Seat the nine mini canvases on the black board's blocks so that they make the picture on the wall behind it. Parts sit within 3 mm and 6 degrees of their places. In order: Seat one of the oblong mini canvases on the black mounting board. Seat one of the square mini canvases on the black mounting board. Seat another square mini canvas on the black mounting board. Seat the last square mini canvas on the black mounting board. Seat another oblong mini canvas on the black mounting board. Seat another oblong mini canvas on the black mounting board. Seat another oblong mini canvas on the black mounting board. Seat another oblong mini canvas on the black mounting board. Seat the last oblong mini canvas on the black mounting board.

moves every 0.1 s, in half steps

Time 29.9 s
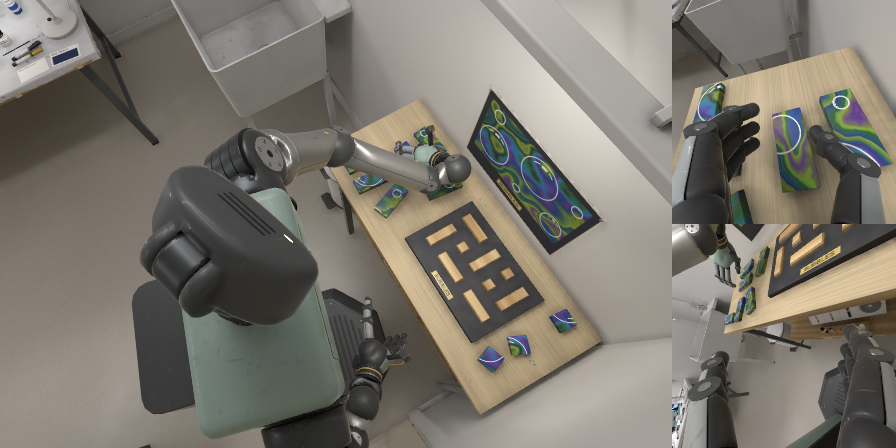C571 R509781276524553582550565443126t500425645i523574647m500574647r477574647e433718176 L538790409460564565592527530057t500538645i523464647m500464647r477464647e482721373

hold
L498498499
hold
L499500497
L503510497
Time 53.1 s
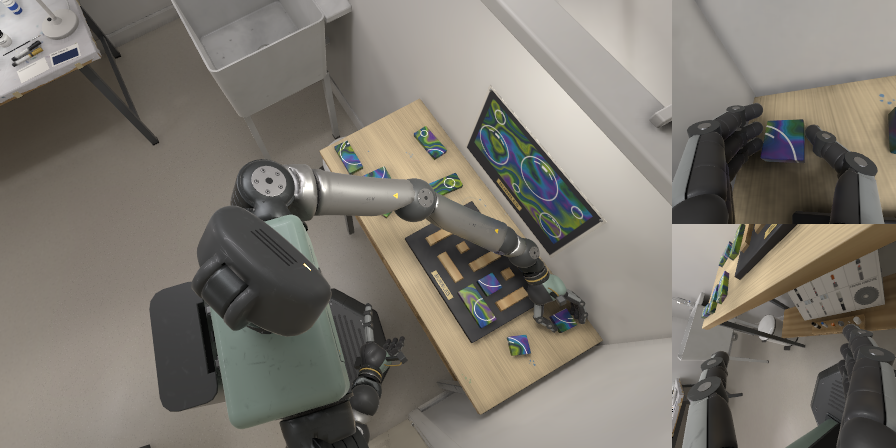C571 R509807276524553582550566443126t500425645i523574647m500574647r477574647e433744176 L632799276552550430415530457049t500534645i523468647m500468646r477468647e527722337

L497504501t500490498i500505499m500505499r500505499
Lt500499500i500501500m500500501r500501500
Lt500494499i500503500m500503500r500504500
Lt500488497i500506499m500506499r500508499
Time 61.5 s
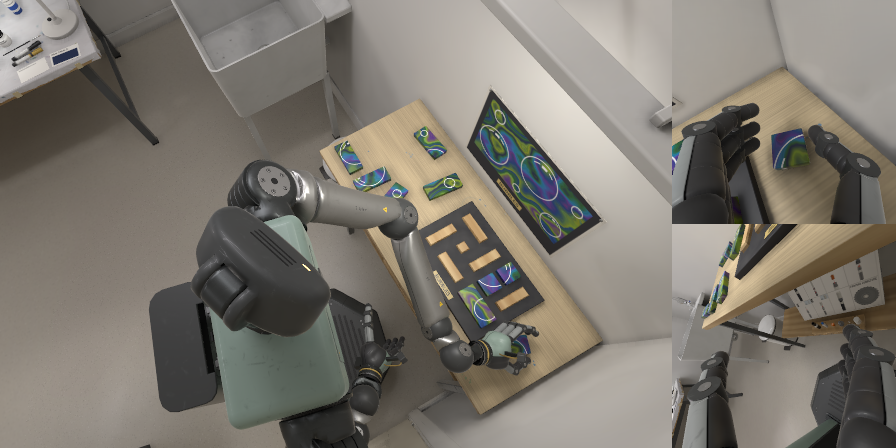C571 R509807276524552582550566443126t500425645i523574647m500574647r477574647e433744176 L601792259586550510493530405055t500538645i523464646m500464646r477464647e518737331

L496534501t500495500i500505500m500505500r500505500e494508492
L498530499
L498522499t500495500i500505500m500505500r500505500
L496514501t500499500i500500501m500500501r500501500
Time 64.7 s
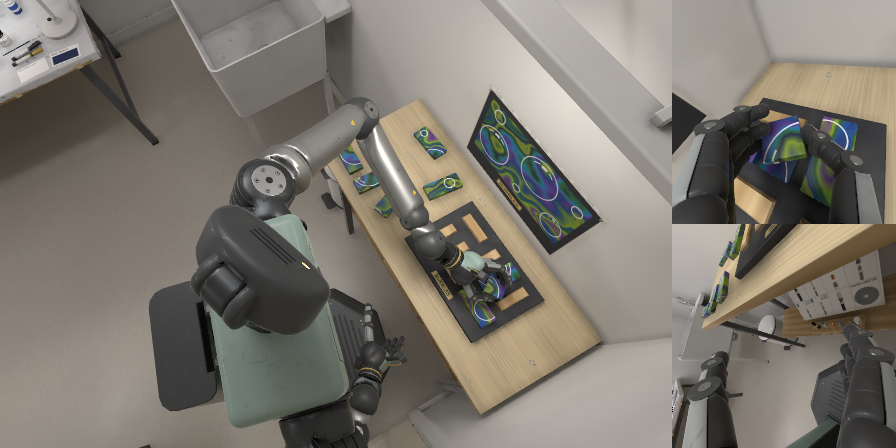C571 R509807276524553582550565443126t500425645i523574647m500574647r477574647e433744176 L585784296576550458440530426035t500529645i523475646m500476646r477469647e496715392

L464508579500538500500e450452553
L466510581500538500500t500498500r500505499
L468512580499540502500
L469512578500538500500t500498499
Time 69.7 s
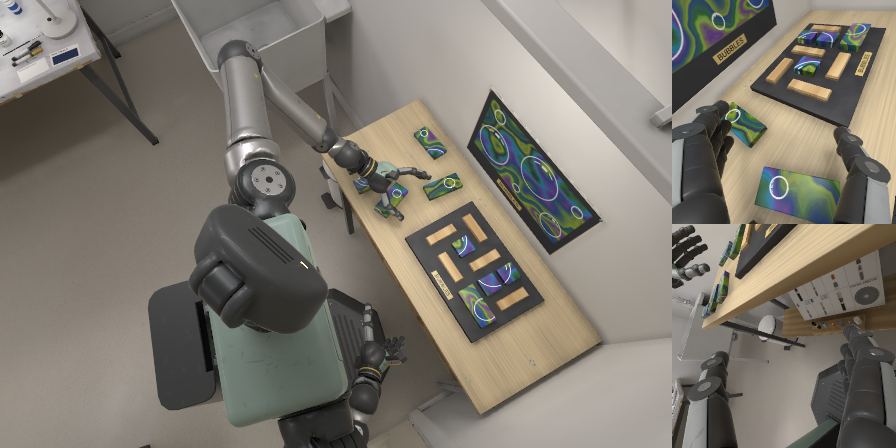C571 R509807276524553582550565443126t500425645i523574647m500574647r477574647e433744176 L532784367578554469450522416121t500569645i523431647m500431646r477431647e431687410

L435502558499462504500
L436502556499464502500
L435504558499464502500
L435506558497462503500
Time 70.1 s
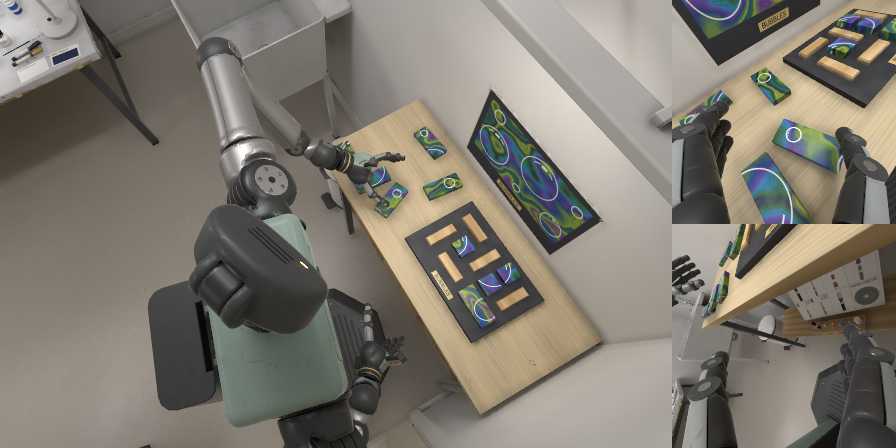C571 R509807276524553582550565443126t500425645i523574647m500574647r477574647e433744176 L518785381582556490475520405123t500571645i523430647m500430646r477430647e422681408

L438508557497464503500
L438508557497464501500
L437510559497462501500e501492498
L437512559497462503500e506492502
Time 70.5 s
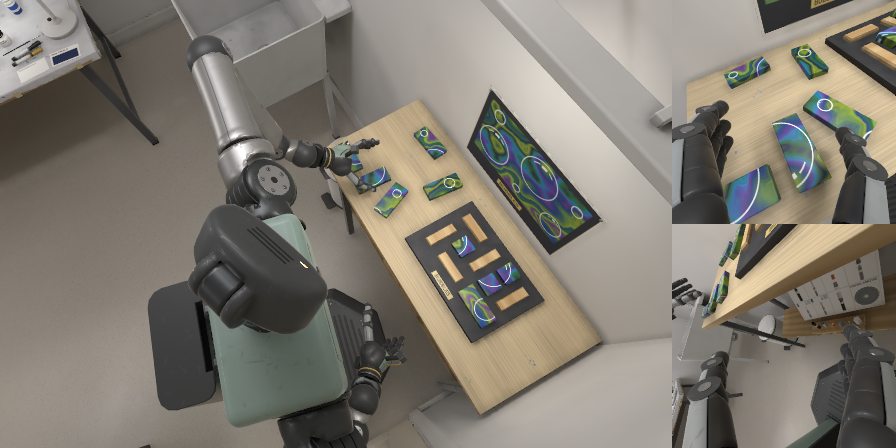C571 R509807276524553582550565443126t500425645i523574647m500574647r477574647e433744176 L504787395581558512502517401123t500571645i523430647m500430646r477430647e419678407

L440514558497464503500
L442512556497466501500
L450510546500470500500e511506504
L462508536500476500500
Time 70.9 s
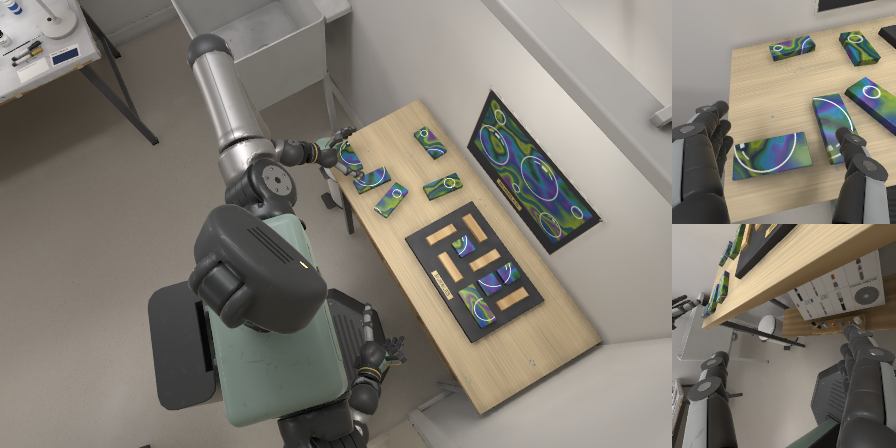C571 R509807276524553582550565443126t500425645i523574647m500574647r477574647e433744176 L492790407575559530526515405123t500571645i523430647m500430646r477430647e420678407

L478506522499484502500
L489502513500492500500
L494500504500496500500
hold
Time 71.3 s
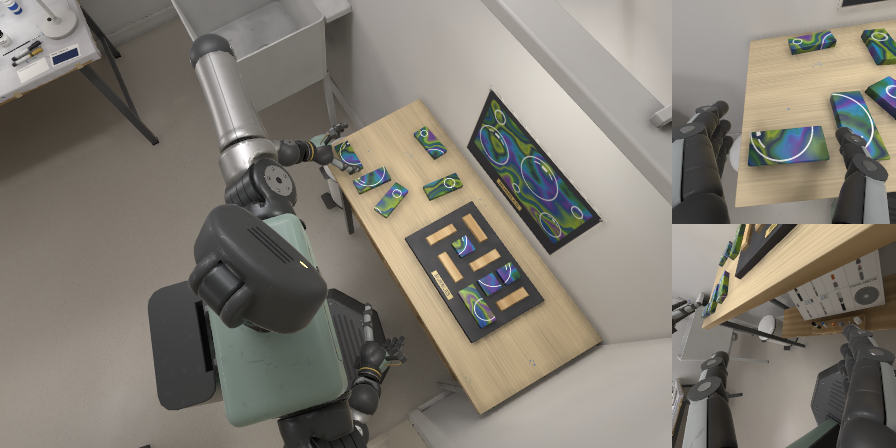C571 R509807276524553582550565443126t500425645i523574647m500574647r477574647e433744176 L488791411572560535533514407123t500571645i523430647m500430646r477430647e421679407

hold
hold
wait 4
L503514497500498500500
L504530495t500497500i500502500m500502500r500501500
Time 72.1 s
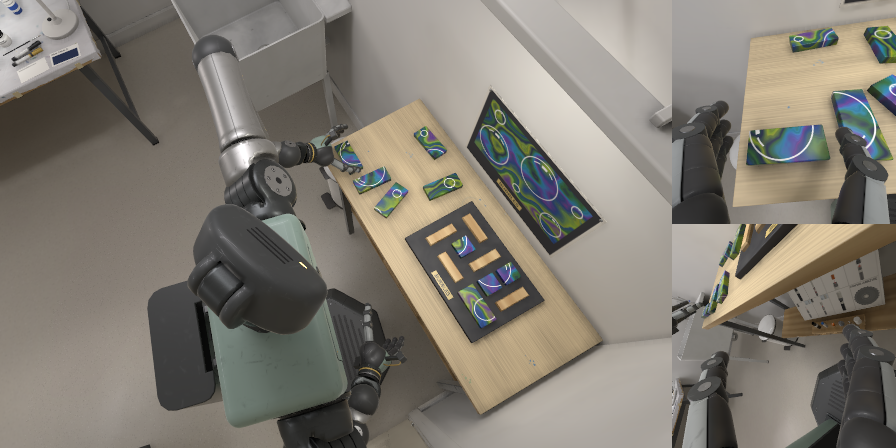C571 R509807276524553582550565443126t500425645i523574647m500574647r477574647e433744176 L489793411572560536535514407123t500571645i523430647m500430646r477430647e422680408

L504536495t500494500i500505500m500506500r500504500
L501534498i500505500r500504500
L501524498i500505500m500505500r500504500
L501514498t500498500r500504500
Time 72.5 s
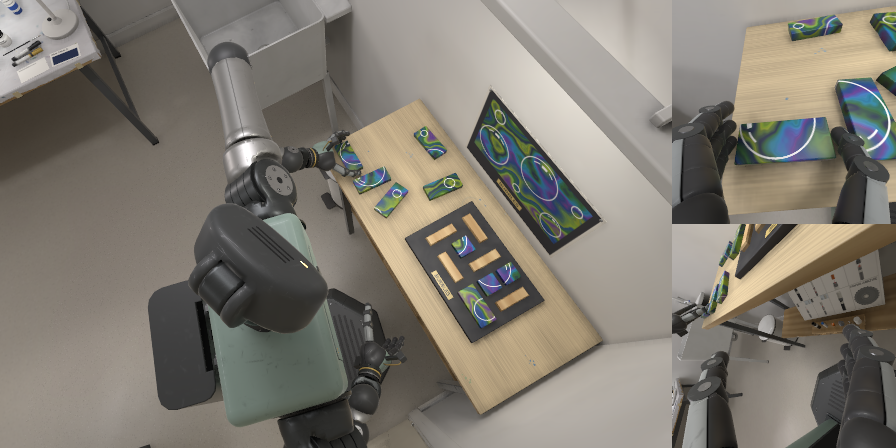C571 R509807276524553582550565443126t500425645i523574647m500574647r477574647e433744176 L489800411572560536535514407110t500565645i523437647m500437647r477436647e427687409

Lt500500501i500501500r500501500
L499500497t500492502i500504501m500506501r500504501
Lt500482503i500510502m500511502r500509502
Lt500476502i500513502m500513502r500513502
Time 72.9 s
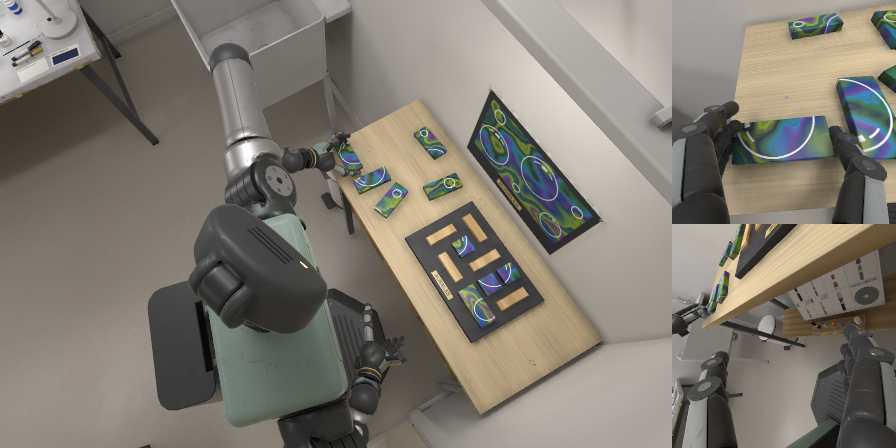C571 R509807276524553582550565443126t500425645i523574647m500574647r477574647e433744176 L489800411571560536535514407097t500560647i523444648m500445648r477435647e427688409

L501496498t500480501r500514502
L501482498i500507500m500507500r500520502
L501466498t500487500i500503499m500503499r500518502
L501458498t500493499i500499499m500499499r500516502
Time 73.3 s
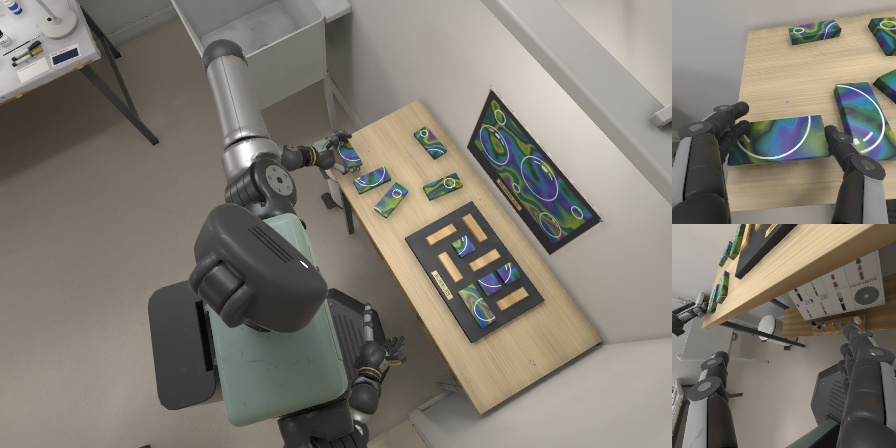C571 R509807276524553582550565443126t500425645i523574647m500574647r477574647e433744176 L489796411571560536535514407085t500556647i523452648m500453648r477432645e425685409

Re500502500 L501458498t500497499i500495499m500496499r500514502e483464494
L501472498t500499499i500494499m500494499r500513502
Lt500499500i500494499m500494499r500511502
Lt500500501r500509502
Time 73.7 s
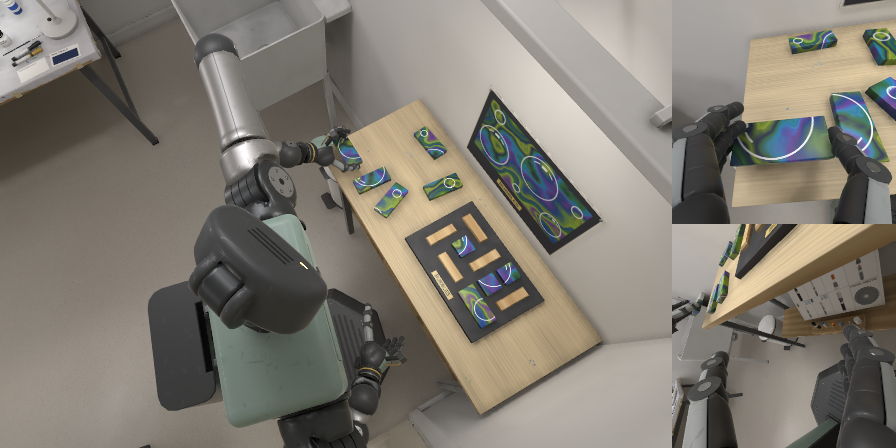C571 R509807276524553582550565443126t500425645i523574647m500574647r477574647e433744176 L489791411571560536535514407095t500560645i523447647m500448647r477435646e422679408

Lt500500501i500497500m500497500r500507502
Lt500499500i500497500m500497500
Lt500499500r500505501
L505494493501502498500
L512484485500508500500r500504501
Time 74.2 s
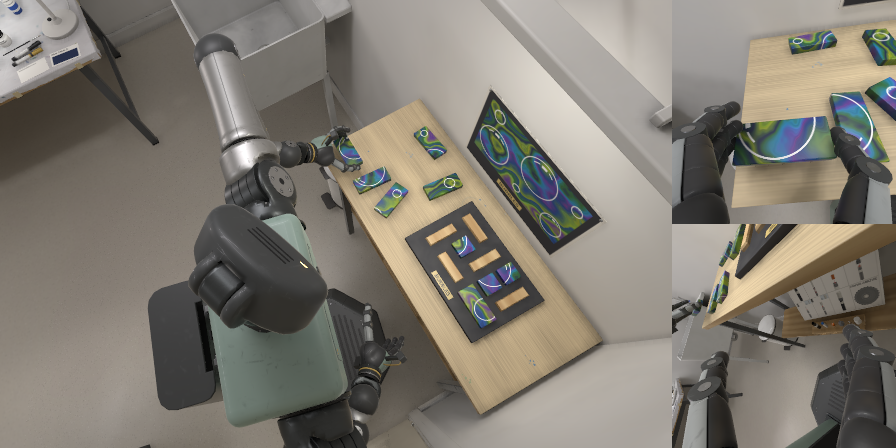C571 R509807276524553582550565443126t500425645i523574647m500574647r477574647e433744176 L489791411572560536535514407101t500563645i523443647m500444647r477437646e423680408

L524480474500516500500m500499500
L536478464500524500500
L546482452500530500500i500499500
L551484446500534500500
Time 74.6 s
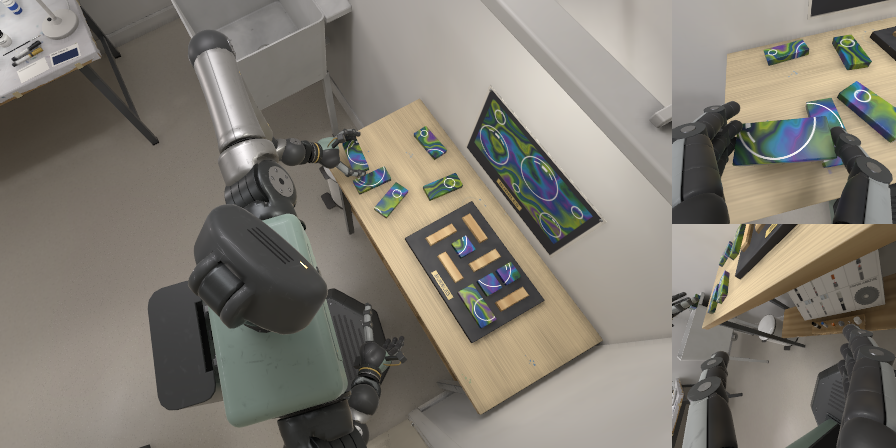C571 R509807276524553582550565443126t500425645i523574647m500574647r477574647e433744176 L496787403577560523519514403102t500564645i523442647m500443647r477437646e421676407

L553488444500536500500
L556488443500538500500
L556488443498538499500r500503500
L555490445498536499500
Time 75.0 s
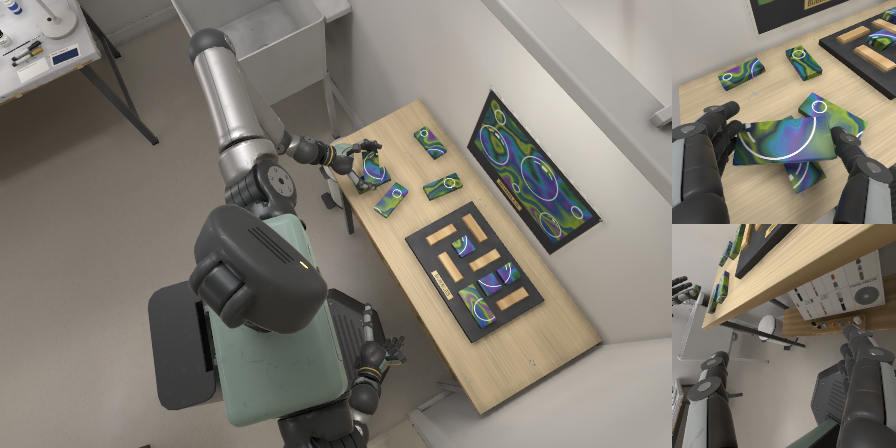C571 R509807276524553582550565443126t500425645i523574647m500574647r477574647e433744176 L508785390580559502491514401103t500564645i523442647m500443647r477437646e421675407

L556494443500536500500
L556494443500538500500
L556496443499538502500
L556498443499536502500
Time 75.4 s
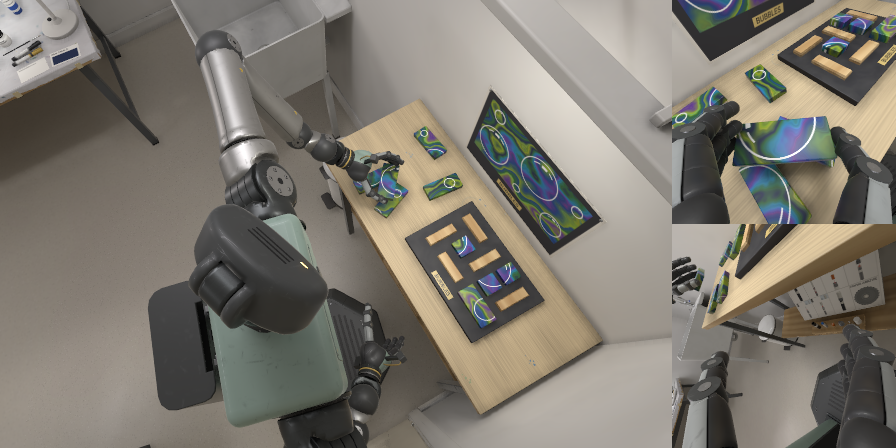C571 R509807276524553582550565443126t500425645i523574647m500574647r477574647e433744176 L520784377578559479464514408102t500564645i523442647m500443647r477437646e425678409

L558498444500536500500t500499500
L558500444500538500500
L558502442500538500500
L556506443500536500500
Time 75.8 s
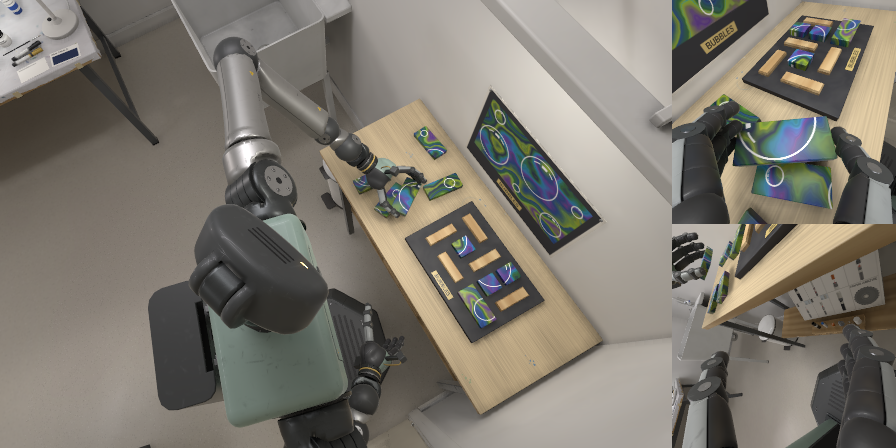C571 R509807276524553582550565443126t500425645i523574647m500574647r477574647e433744176 L533784365569559459440515421103t500564645i523442647m500443647r477437646e432687411

L556508441500536500500
L556508441500536500500
L558508442500536500500
L559510440500538500500e586544496
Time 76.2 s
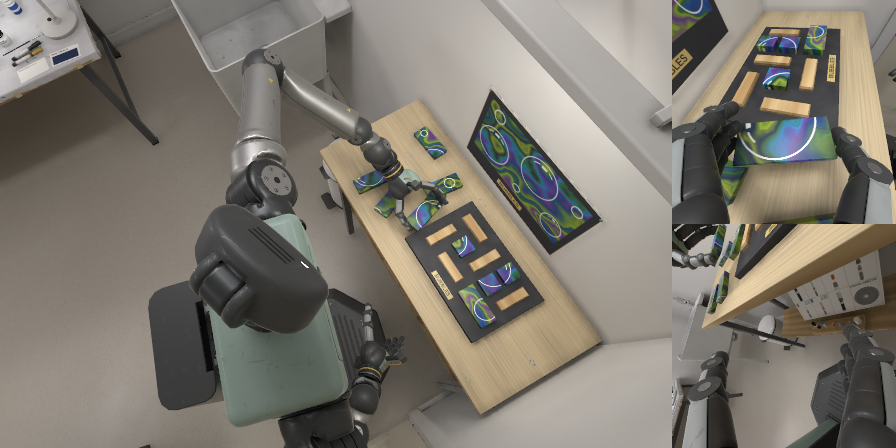C571 R509807276524553582550565443126t500425645i523574647m500574647r477574647e433744176 L545786352555559441421515440103t500564645i523442647m500443647r477437646e446698411

L553510444502534501500
L546508452502530501500
L531506464500522500500
L521502476500514500500
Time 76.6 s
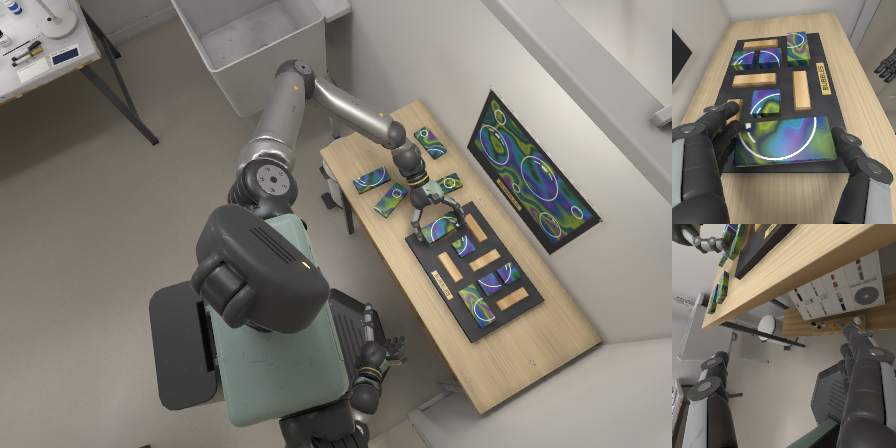C571 R509807276524553582550565443126t500425645i523574647m500574647r477574647e433744176 L555789342541559431410515460103t500564645i523442647m500443647r477437646e462705409

L509500486502508501500
L503500491
L502500494
L501500498500500500500
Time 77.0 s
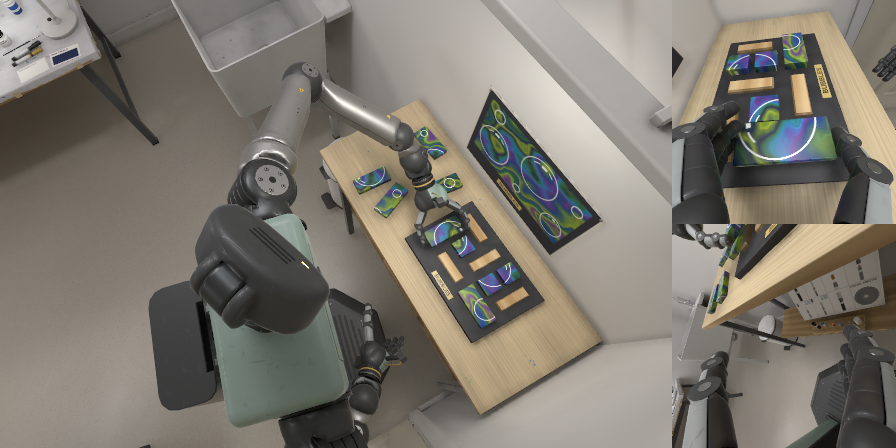C571 R509807276524553582550565443126t500425645i523574647m500574647r477574647e433744176 L556789340538560429408515463103t500564645i523442647m500443647r477437646e465706408

hold
hold
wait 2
L496498499
hold
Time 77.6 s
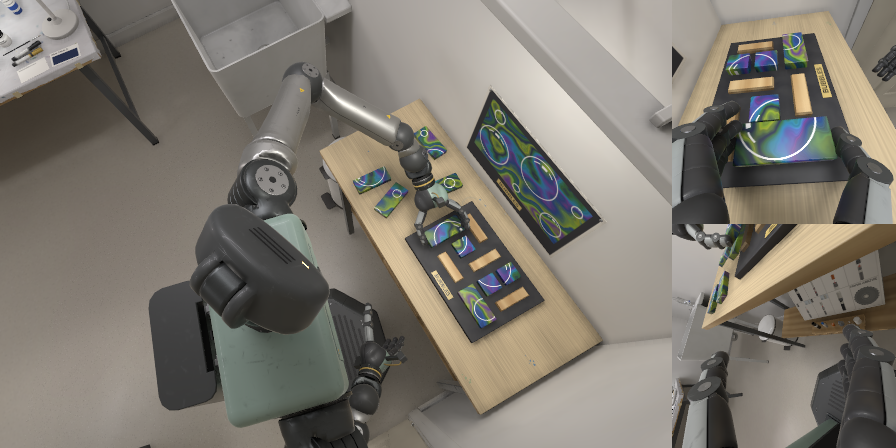C571 R509807276524553582550565443126t500425645i523574647m500574647r477574647e433744176 L556789340538560429408515463103t500564645i523442647m500443647r477437646e465706408

L497498497
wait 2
L497506497
L497516497r500502501
L497520497500502500500t500499500r500501500
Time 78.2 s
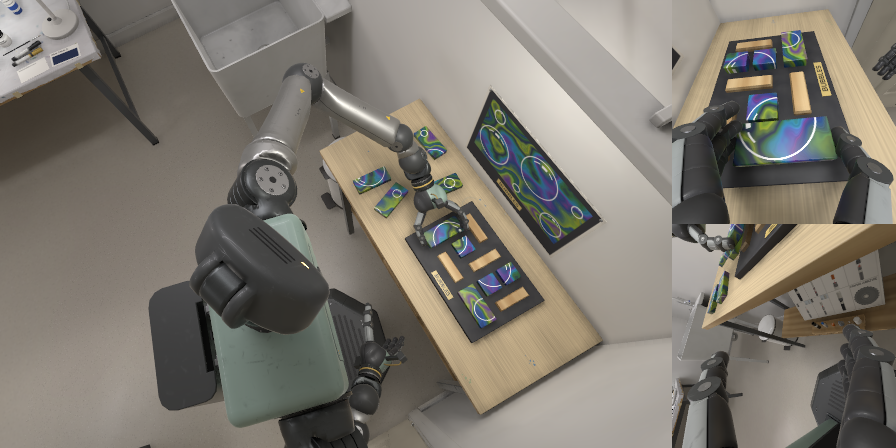C571 R509807276524553582550565443126t500425645i523574647m500574647r477574647e433744176 L556790340538560429408515463103t500564645i523442647m500443647r477437646e465707408

L499518497t500501500r500499500
L499516497i500499500m500499500
L499512497t500502500i500498500m500498500r500499500
L499508497i500498500r500499500
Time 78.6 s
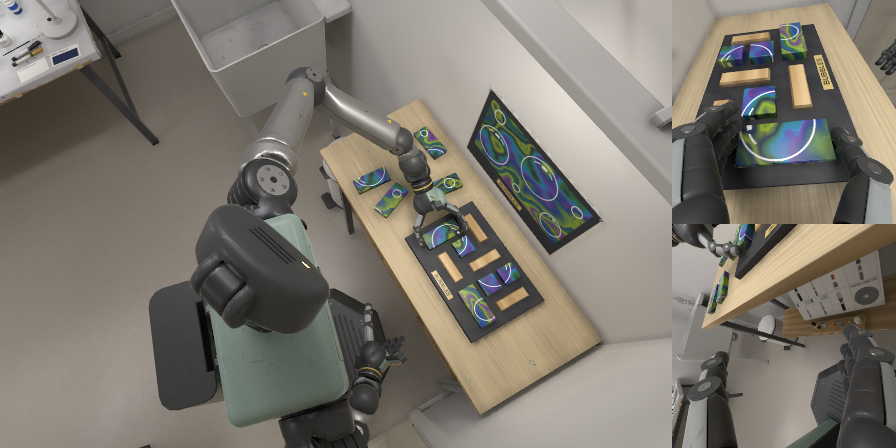C571 R509807276524553582550565443126t500425645i523574647m500574647r477574647e433744176 L556795340537560429408515464105t500565644i523441647m500443647r477436646e467709407

L499504497t500503500i500496500m500495500r500497500
Lt500504501i500493500m500491500r500496501
Lt500502501r500498501
Lt500501500
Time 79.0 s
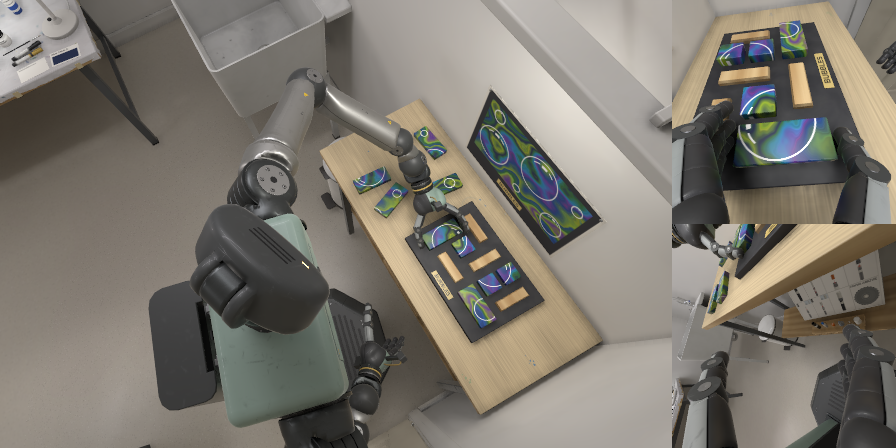C571 R509807276524553582550565443126t500425645i523574647m500574647r477574647e433744176 L556796340537560429408515464117t500569645i523435647m500434647r477432646e467709407

Lr500501500
L498496499r500501500
L498482499
L499464504t500502500i500498500m500498500r500499500
L503456528498502499500i500497500r500498500
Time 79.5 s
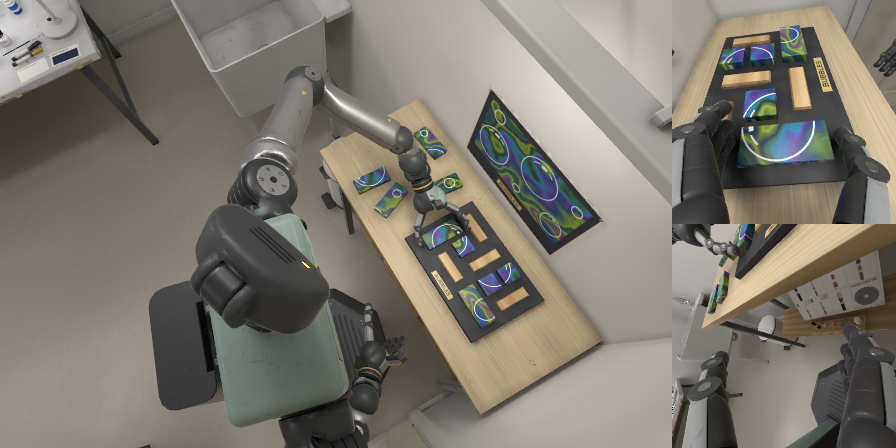C571 R509807276524553582550565443126t500425645i523574647m500574647r477574647e433744176 L556793340537560429408515464118t500569645i523433647m500433647r477433647e466707408

L507460560496504499500t500502500
L511472584495506496500
L510486599495508496500
L510500601492508497500e528492497
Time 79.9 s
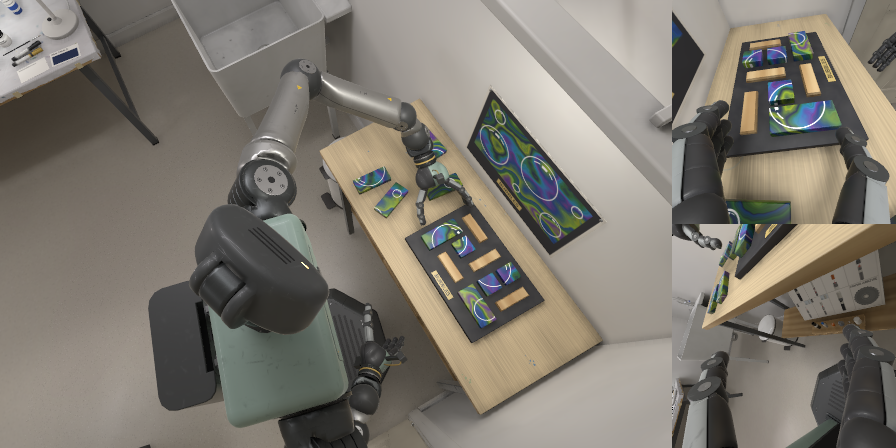C571 R509807276524553582550565443126t500425645i523574647m500574647r477574647e433744176 L558786357536557426407516467122t500571645i523430647m500431647r477431647e465704409

L511510597492508497500
L510516586494506498500
L507518570496504499500
L503514547498504499500
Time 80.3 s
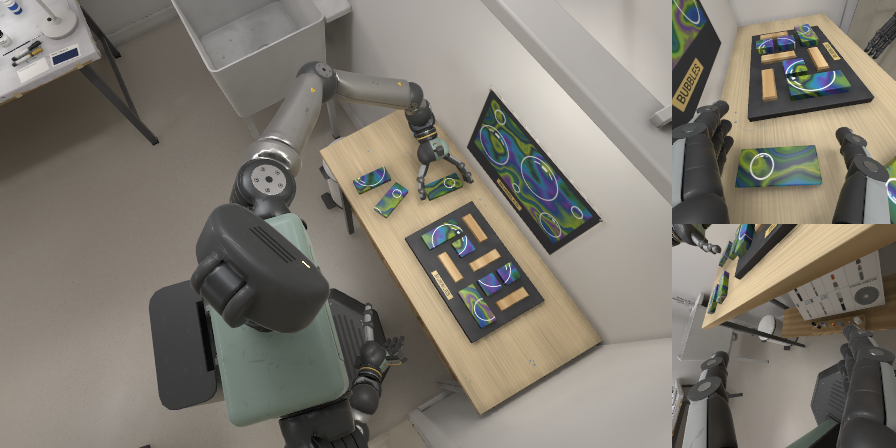C571 R509807276524553582550565443126t500425645i523574647m500574647r477574647e433744176 L560789376533552421406515471123t500571645i523430647m500431647r477431647e475704406

L502506526
L501502511
L500500506
hold
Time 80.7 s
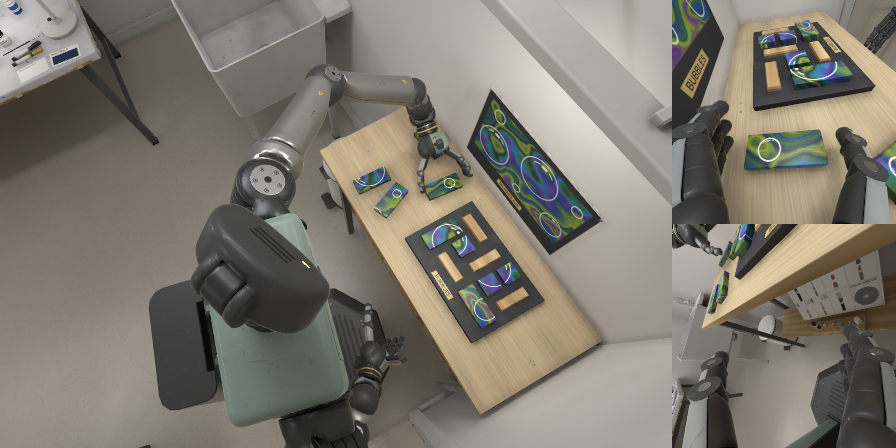C571 R509807276524553582550565443126t500425645i523574647m500574647r477574647e433744176 L561791381532552421405515472123t500571645i523430647m500431647r477431647e479705405

hold
hold
hold
L499514497
L499530497t500497500m500501500r500502500
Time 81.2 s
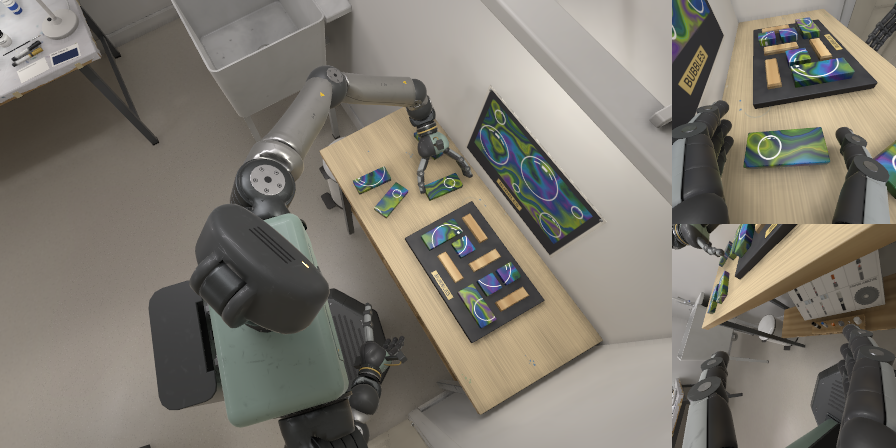C571 R509807276524553582550565443126t500425645i523574647m500574647r477574647e433744176 L561793381532552421405515472122t500571645i523430647m500431647r477431647e479706404

L499534497t500494500i500504500m500504500r500505500
L499532497t500494500m500504500r500505500
L497522497m500504500r500505500
L497514497t500498500i500503499m500503500
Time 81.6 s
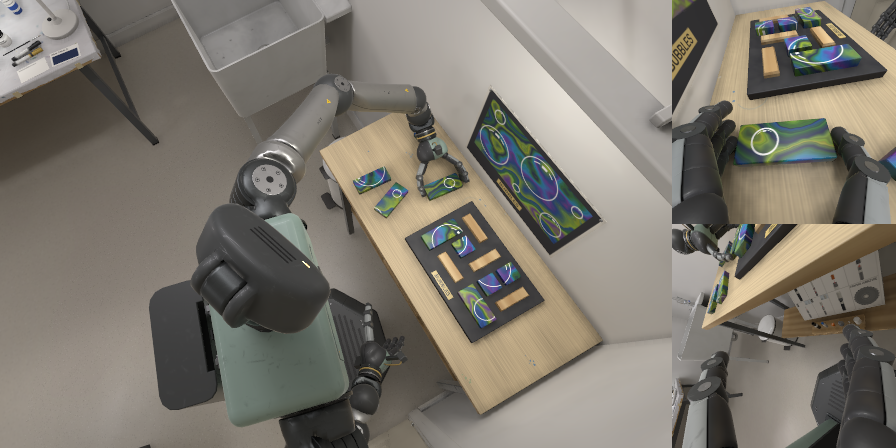C571 R509807276524553582550565443126t500425645i523574647m500574647r477574647e433744176 L561799381532552421405515472112t500565645i523434647m500436647r477436647e483710402

Li500501500m500499500r500499500
Lt500494502i500502501m500503501r500504501
L499498497t500485503i500506502m500508502r500509502
Lt500478503i500511502m500512502r500513502
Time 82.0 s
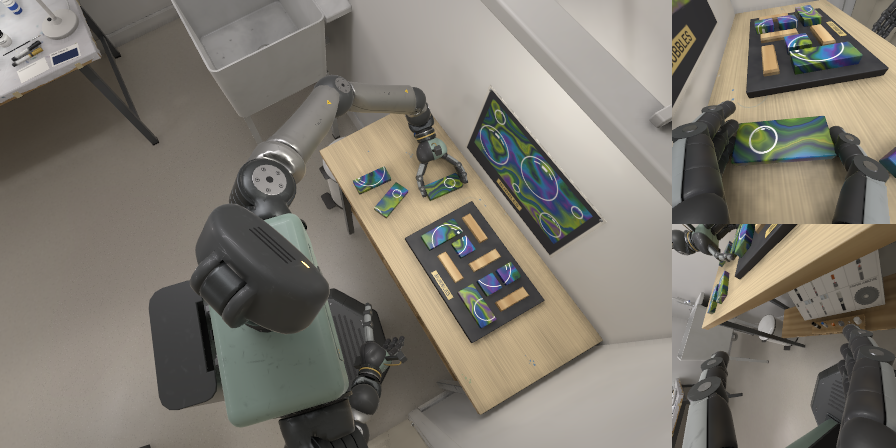C571 R509807276524553582550565443126t500425645i523574647m500574647r477574647e433744176 L561800381532552421405515472102t500561646i523439648m500441648r477436647e483711401

Lr500514502
L499488497t500481501i500508500m500507500r500519502
L499472497i500505500m500505499r500523502
L498460499t500484500i500504500r500524503
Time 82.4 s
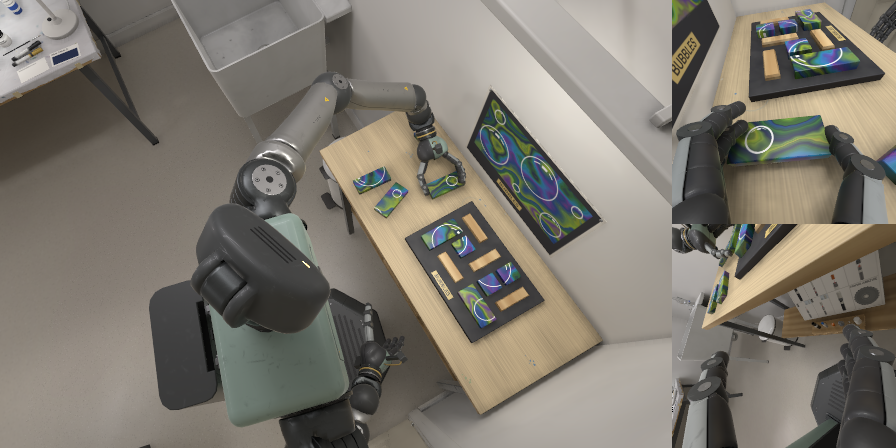C571 R509807276524553582550565443126t500425645i523574647m500574647r477574647e433744176 L561796381532552421405515471088t500557647i523449649m500451648r477433645e482709402

L499456497t500489499i500501499m500501499r500520502
L499464497t500494499i500497499m500497499r500517502
L499482497t500497500i500494499m500494500r500515502
Lt500499500i500493499m500494499r500513502
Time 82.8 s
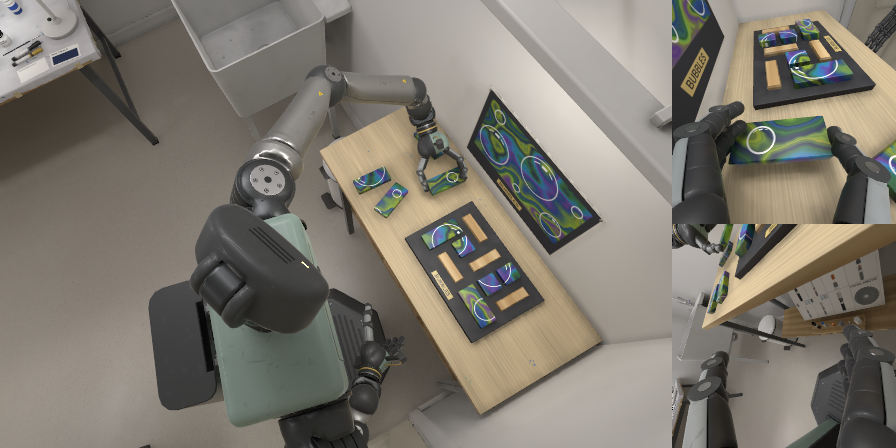C571 R509807276524553582550565443126t500425645i523574647m500574647r477574647e433744176 L561791381532552421405515471095t500560645i523446648m500447648r477435645e479705405

L501498498498502499500t500499500m500495499r500511502
Lt500499500i500496499m500496499r500510502
Lm500497500r500508502
Lt500499500i500497500m500497500r500507501
L498492495500496500500
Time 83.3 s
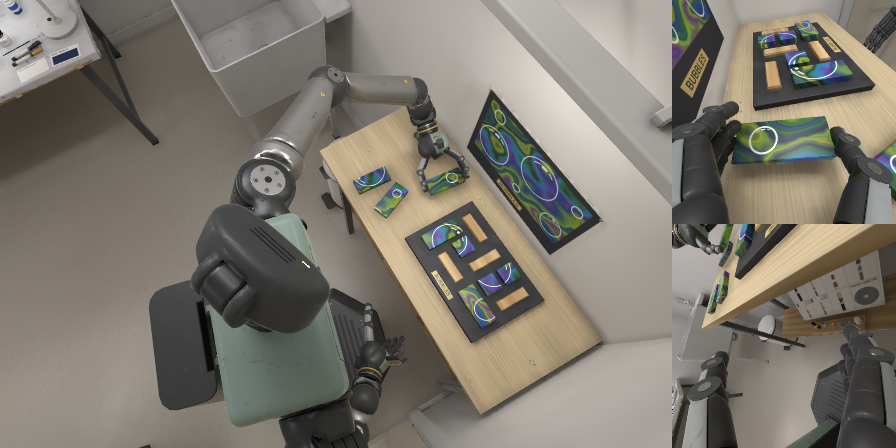C571 R509807276524553582550565443126t500425645i523574647m500574647r477574647e433744176 L561791381532551420405515472103t500563645i523441647m500442647r477437646e480706404

L501486490500490500500r500506501
L503482484502484501500
L505482479503476499500r500505501
L508486475501470498500m500499500
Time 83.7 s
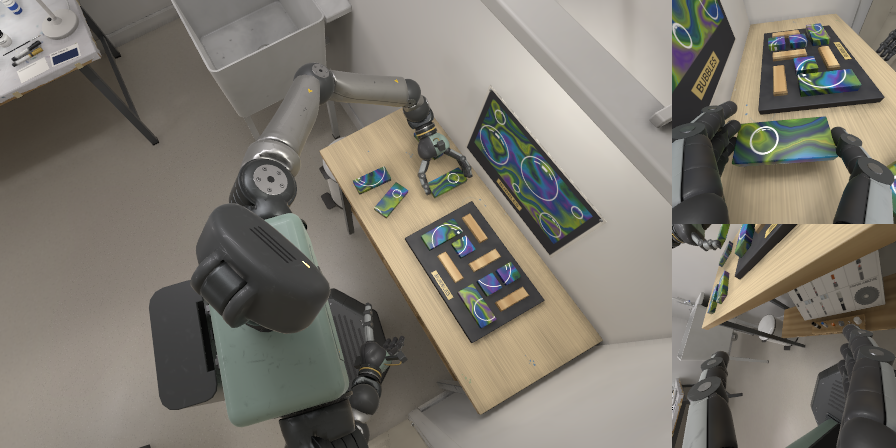C571 R509807276524553582550565443126t500425645i523574647m500574647r477574647e433744176 L562788379539552424408515464105t500564644i523439647m500441647r477438646e469706407

L510488472500466500500t500498501e437500512
L512490470500464500500t500497501
L513490469501462498500t500495501m500501500
L513490469501462498500t500493501i500502500m500502500r500506501
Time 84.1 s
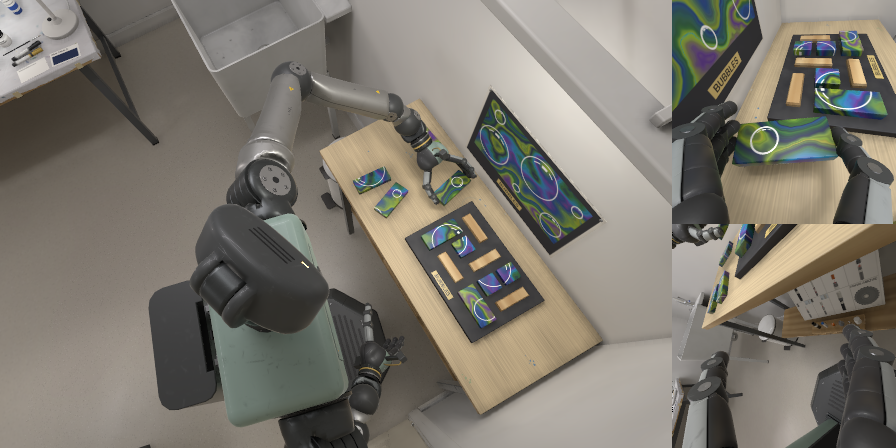C571 R509807276524553582550565443126t500425645i523574647m500574647r477574647e433744176 L565786373559552438422515439105t500564644i523439647m500441647r477438646e457706409

L513492469499462497500t500492501r500507501
L510494470499464497500
L511494468500464500500t500495501
L514496467500464500500t500497501i500499500r500507501
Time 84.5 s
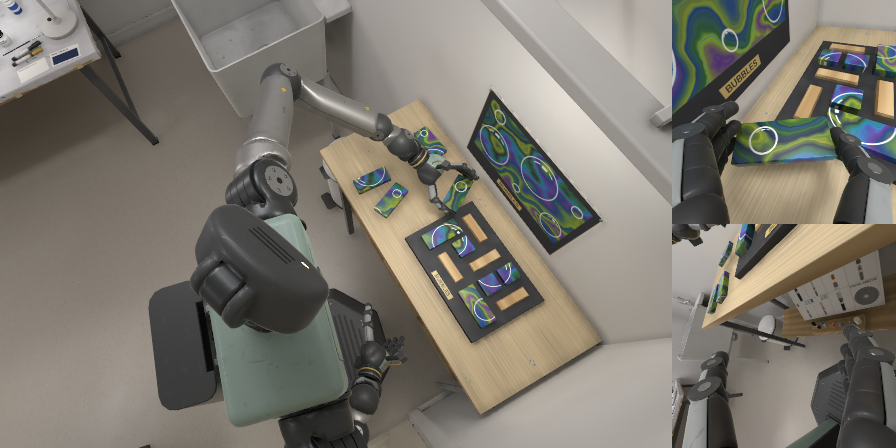C571 R509807276524553582550565443126t500425645i523574647m500574647r477574647e433744176 L568785367574552456442515420102t500563644i523441647m500442647r477437646e452707409

L514496467501462498500m500499500
L512498466503462499500t500497501r500506501
L513500469502464501500t500497501i500499500
L513502469500464500500t500498501m500499500r500505501
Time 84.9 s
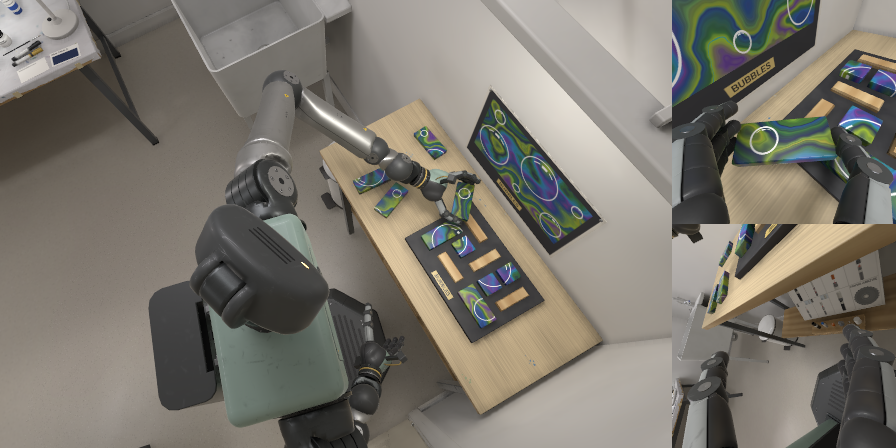C571 R509807276524553582550565443126t500425645i523574647m500574647r477574647e433744176 L572785360583552479466516407104t500564645i523440647m500442647r477438646e453712407

L513502469501464498500e527540482
L514502467503464499500e531548477
L516502467503464499500t500495501e534558469
L514506467500462500500t500494501i500501500m500501500r500506501
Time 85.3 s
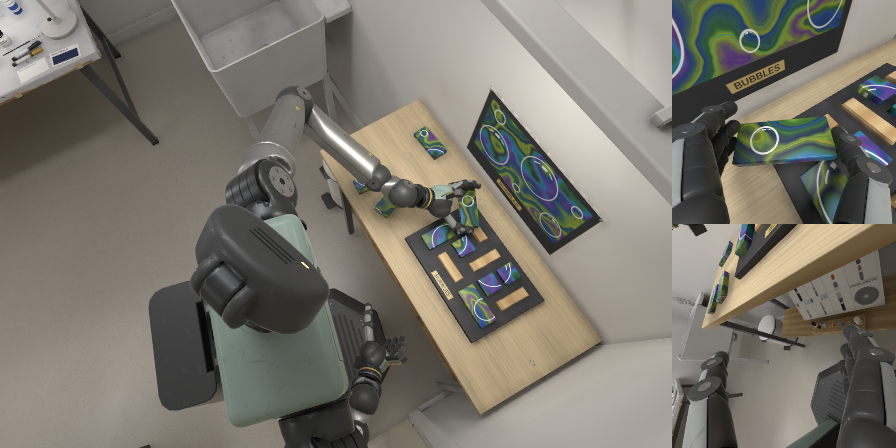C571 R509807276524553582550565443126t500425645i523574647m500574647r477574647e433744176 L575786355586551499489516402105t500564645i523440647m500441647r477438646e459722402

L514504467500462500500t500493501
L514506467502462501500r500507501
L516508467502464501500
L515508469502466501500t500496501
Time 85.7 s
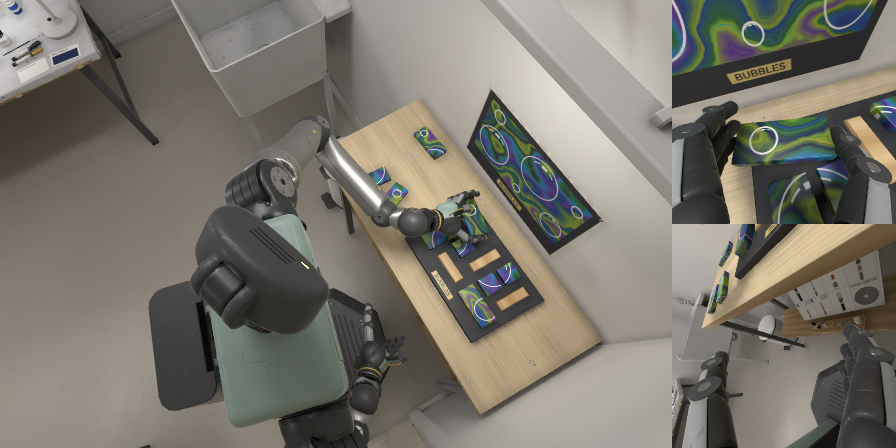C571 R509807276524553582550565443126t500425645i523574647m500574647r477574647e433744176 L579788348582552525520515403103t500563645i523441647m500442647r477437646e469737390

L513506475503470499500
L509504480501476498500t500497500i500499500m500499500r500506501
L506500487501484498500t500497500
L505498493503492499500t500498500
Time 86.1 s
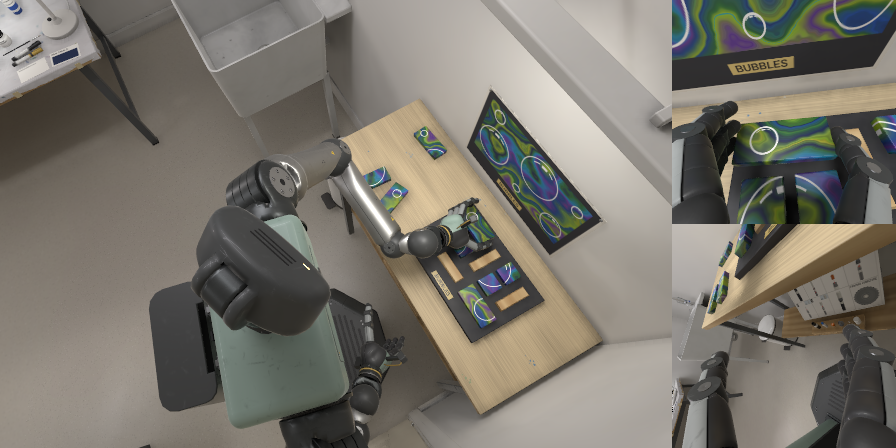C571 R509807276524553582550565443126t500425645i523574647m500574647r477574647e433744176 L581789344577552538536515408104t500563645i523440647m500442647r477437646e480745378

L501500496502496501500r500505501
hold
hold
hold
Lt500497501
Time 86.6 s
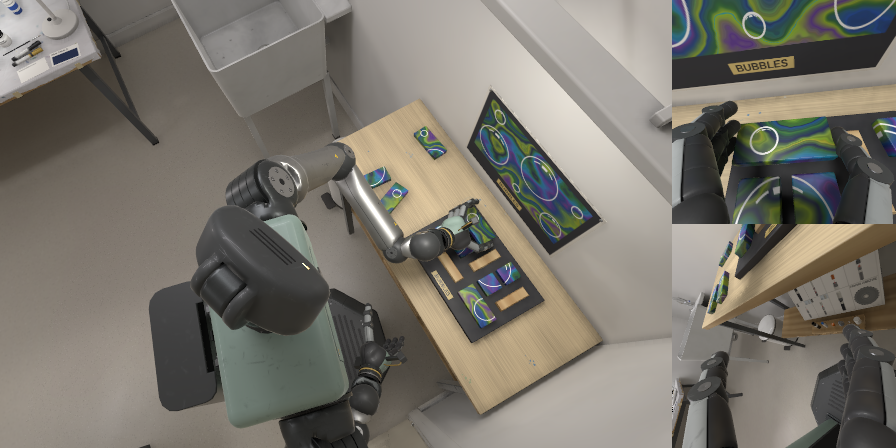C571 R509807276524553582550565443126t500425645i523574647m500574647r477574647e433744176 L581789344575552541538516409105t500564644i523440647m500441647r477438646e482745376

hold
L500502500501500498500
L501510503t500496501r500506501
L501518503499502497500t500498501r500503501e492500504
L499520502t500501500r500499500
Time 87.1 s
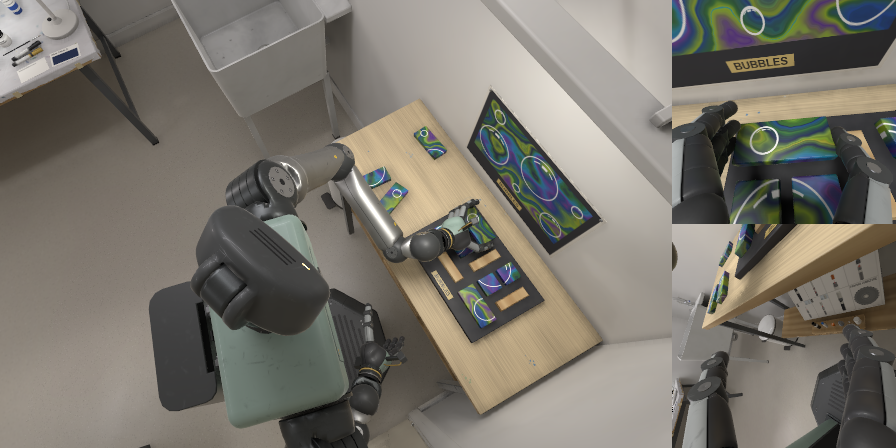C571 R509807276524553582550565443126t500425645i523574647m500574647r477574647e433744176 L582791344576551540538515409105t500564645i523440647m500441647r477438646e481746376

L497518501
L498514499t500501500i500499500m500499500
L499510497t500501500i500498500m500498500r500499500
L498506499t500502500i500497500m500497500
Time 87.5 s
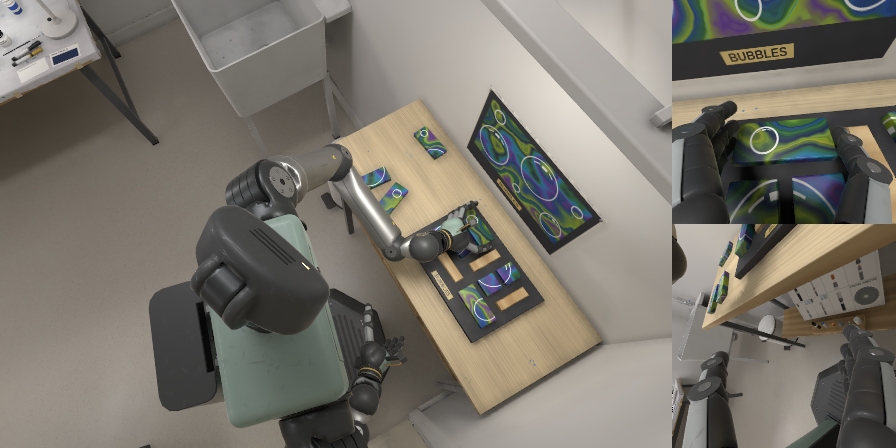C571 R509807276524553582550565443126t500425645i523574647m500574647r477574647e433744176 L582795344577551540538515409107t500565645i523439647m500441647r477436646e480747376

L498502499t500505500i500495500m500494500r500495500
Lt500503500m500494500r500496500
L498500499r500498501
Lr500501501
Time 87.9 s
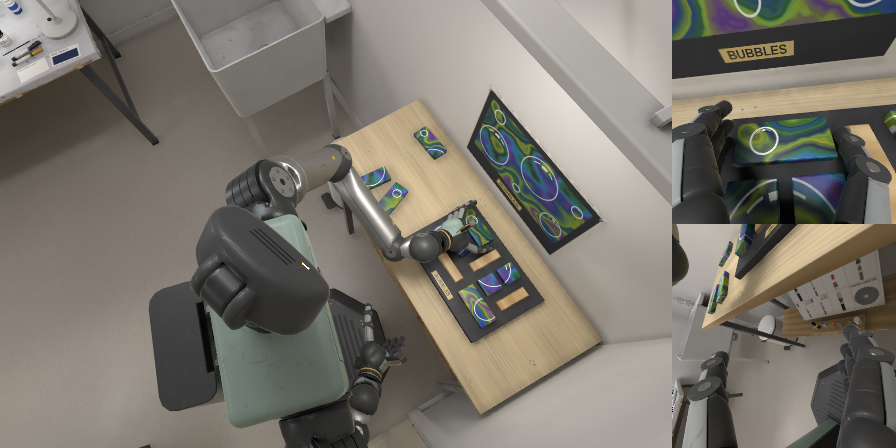C571 R509807276524553582550565443126t500425645i523574647m500574647r477574647e433744176 L582796344577551540538515409118t500569645i523434647m500434647r477432646e480747376

Li500499500
L498488499
L498472499
L488462504500506500500t500502500i500498499m500497499r500498500
L468460514500516500500e461464558
